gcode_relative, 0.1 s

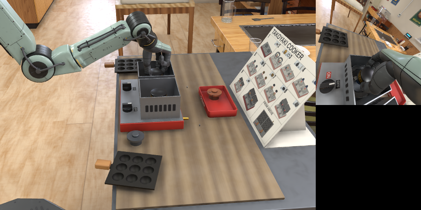R 665 -56 118, 0 0 -100, 89 45 0, 48, tips 20 22 149, 31 89 150, 8 89 150, -13 51 67. Camera 95 -1100 719, 41 74 -53, 87 -49 0

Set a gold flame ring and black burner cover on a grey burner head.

G91 G1 X0.4 Y0.0 Z-2.8 A0.0 B0.0 C0.0 S33.8
M100 (thumb) -1.0 -7.2 3.1
M100 (index) -0.3 3.6 1.2
M100 (middle) -0.1 3.3 1.4
